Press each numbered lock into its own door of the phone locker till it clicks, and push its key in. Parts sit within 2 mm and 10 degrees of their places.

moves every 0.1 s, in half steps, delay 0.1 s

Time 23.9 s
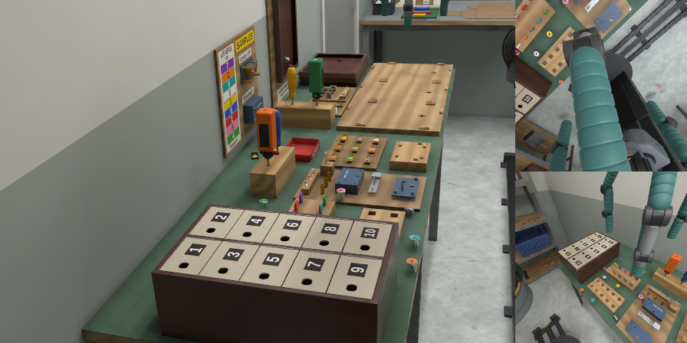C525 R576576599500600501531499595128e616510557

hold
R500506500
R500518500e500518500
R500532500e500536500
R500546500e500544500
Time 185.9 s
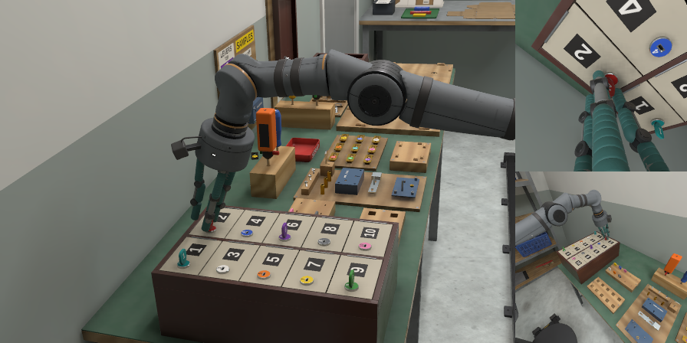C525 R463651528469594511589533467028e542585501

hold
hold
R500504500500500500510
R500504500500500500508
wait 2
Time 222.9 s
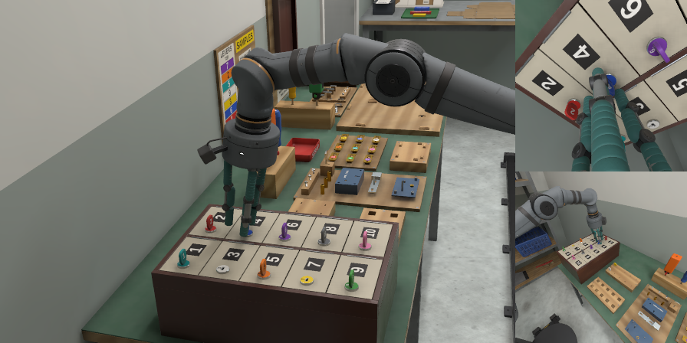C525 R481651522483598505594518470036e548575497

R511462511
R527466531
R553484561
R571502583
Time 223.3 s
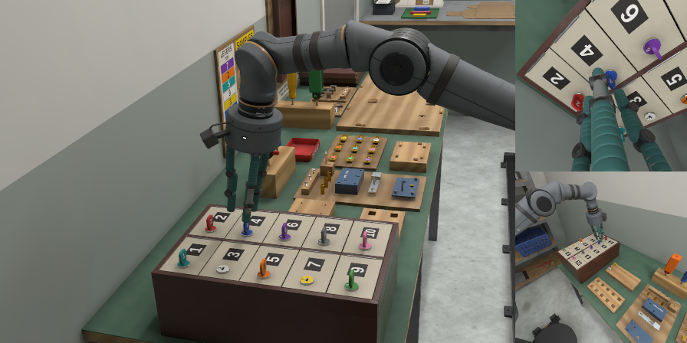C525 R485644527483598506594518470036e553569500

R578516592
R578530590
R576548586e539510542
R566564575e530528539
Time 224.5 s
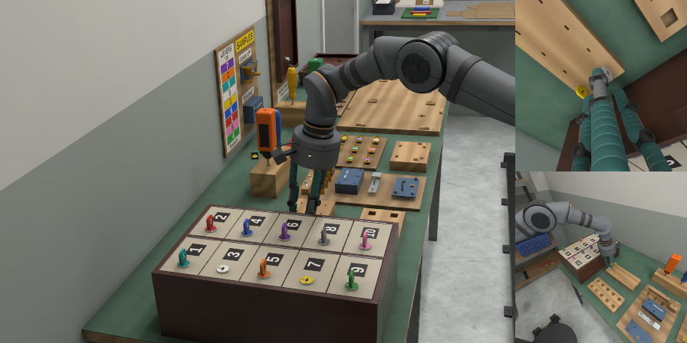C525 R513670558483598506594518470036e565577515

R496520500
R492536501
R494540501
R498534502500500500500
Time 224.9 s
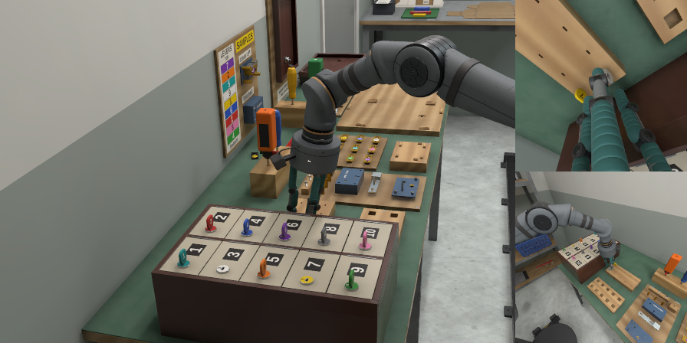C525 R512674558483598506594518470036e564580516

R500524500
R500516500500500500489
hold
hold
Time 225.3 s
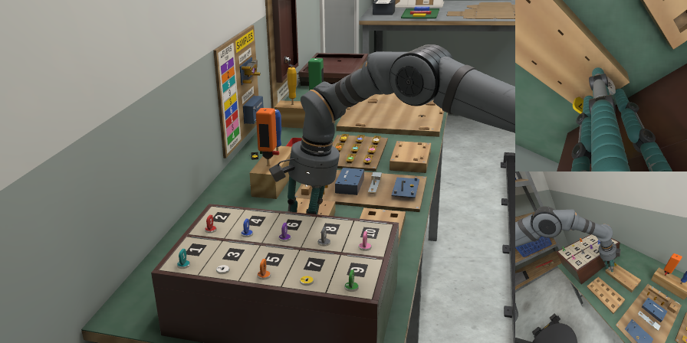C525 R512680558484599505594517470035e563583517

hold
hold
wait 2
R500500500500500500506
hold
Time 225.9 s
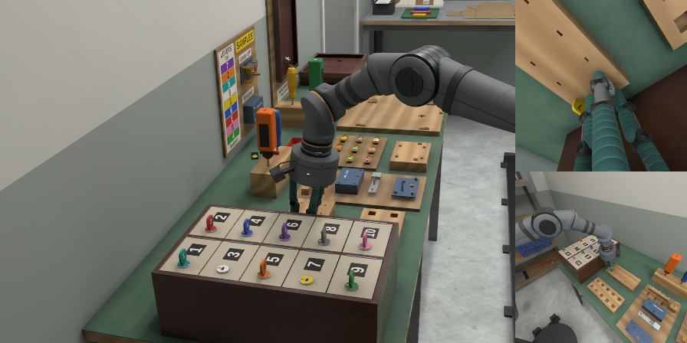C525 R512680558484598505594517470028e563583517

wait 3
R500488500
R500472500
R500446498
R498424496
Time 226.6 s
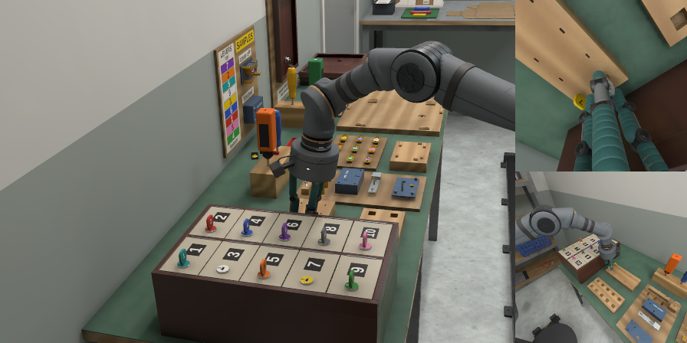C525 R512674558483598506594518470028e564579516

R490404483e504452481
R480396468
R470402447
R458416430
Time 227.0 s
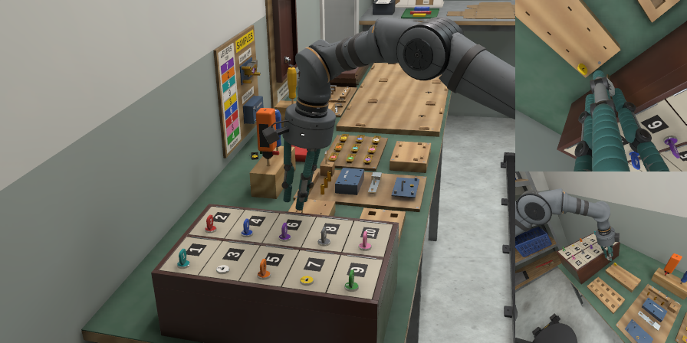C525 R508652551483598506594518469028e565568510

R449438415
R444458405
R439478398
R437488396e464514449
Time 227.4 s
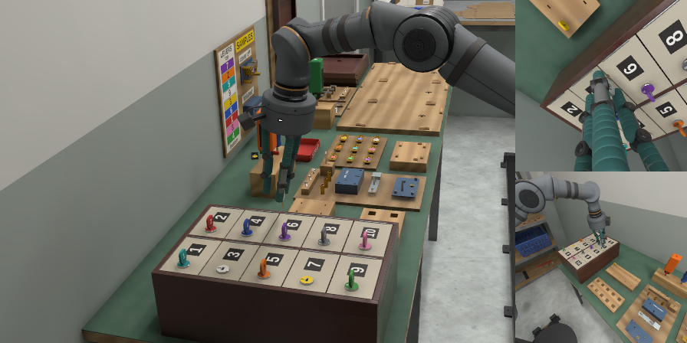C525 R496642531484598506594517469028e559564499

R437498396e464524449
R437502396
R439504396
R441506400
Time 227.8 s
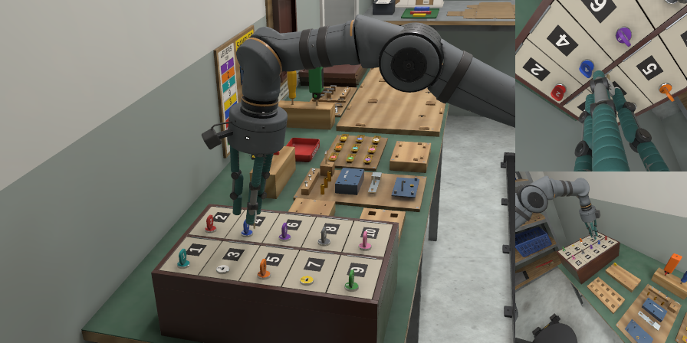C525 R483641511484599506594517469028e553568491

R444510409
R454514422
R471514451
R486510477
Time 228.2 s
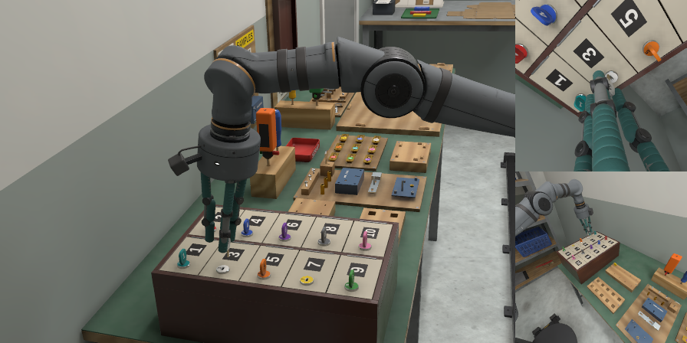C525 R472644493484599506594517469028e543575483

R495504494
hold
R500500500
hold
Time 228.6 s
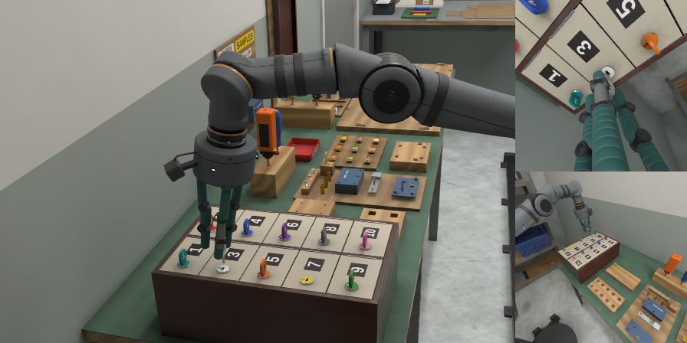C525 R471645492483598506594518469028e542577482

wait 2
R496504500
R494508501
R496512500
R498510500
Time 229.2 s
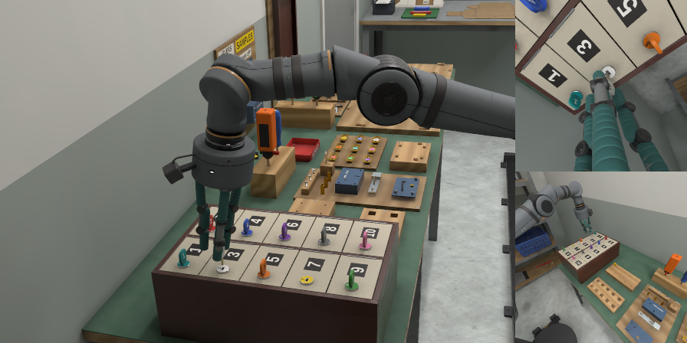C525 R470646492483598506594518469028e541578483

R500510498
R500512500
R502512500
R500510500
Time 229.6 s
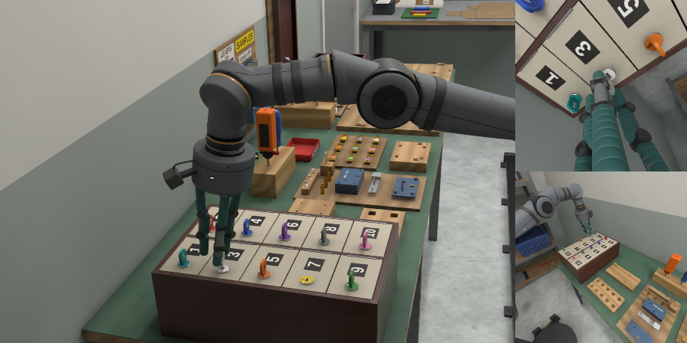C525 R471649492483598505594517469028e541579482

R500510500
R500512500
R500510500
R500510500
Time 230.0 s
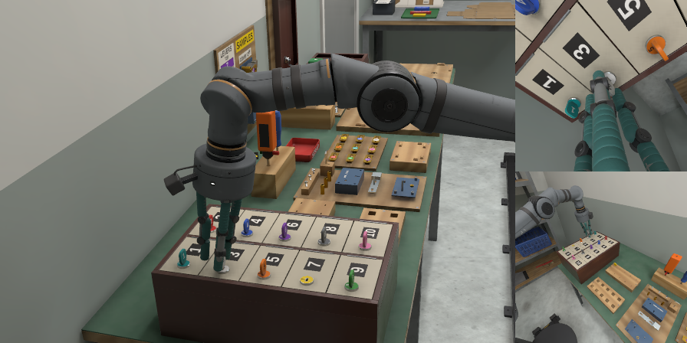C525 R471651492483598505594518469028e542580482

hold
hold
hold
hold
R500500500
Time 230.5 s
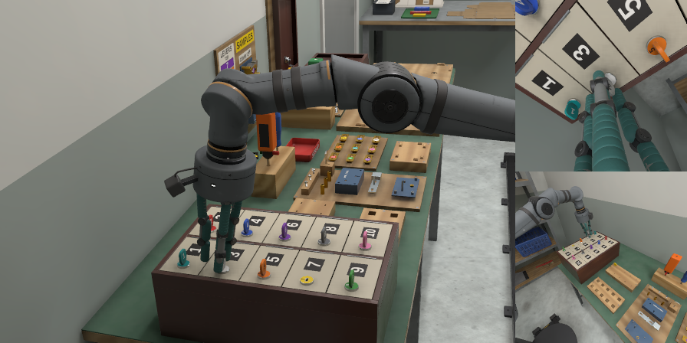C525 R471651492483598506594518469028e542580482

hold
hold
hold
R500500500500500500510
R498500500500500500508
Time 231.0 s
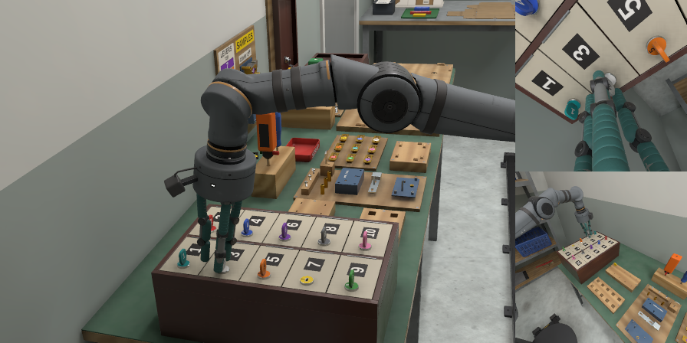C525 R471651492483598506594518469028e542580482

hold
hold
R500498500
R502490500
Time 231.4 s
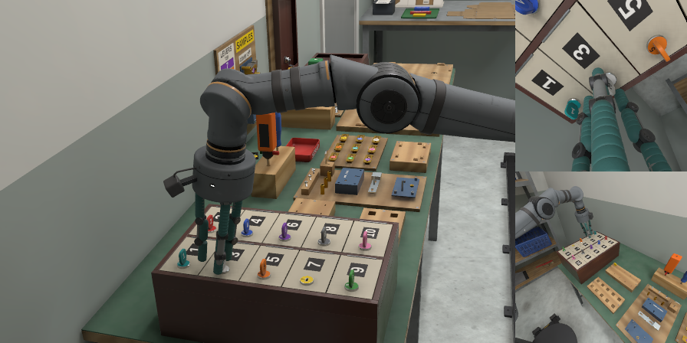C525 R470651492483598506594518469036e541580482

R502478504
R505462510500498498500
R510456523500494498486
R522466556500488496500
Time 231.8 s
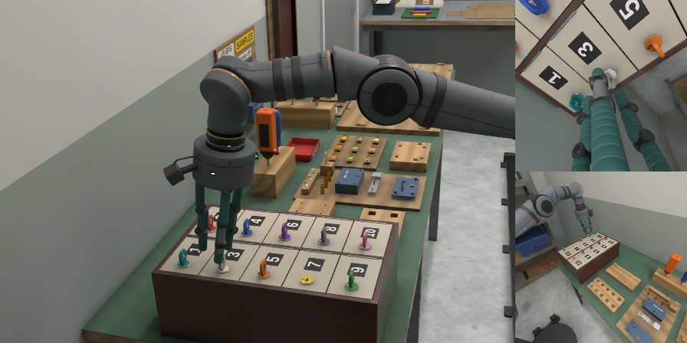C525 R471645493484599505594517471036e541578483

R535478587501484494500
R541490606501484494500
R544500610499482492500
R546506608499482492500
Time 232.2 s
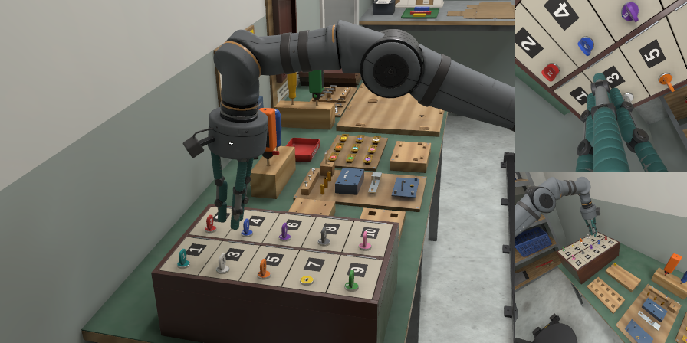C525 R479641512487599504597514482022e545570493

R544510608499482494500
R544514608501482494500e513500565
R545518606501482494500e509508565
R543528604499482494500
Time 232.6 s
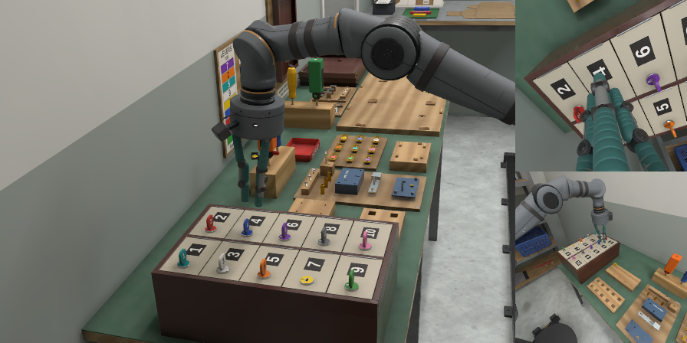C525 R489644536492600503600509496022e548568508

R541540602499482492500
R536556593499482494500
R533570581499482494500
R524582558499484494500
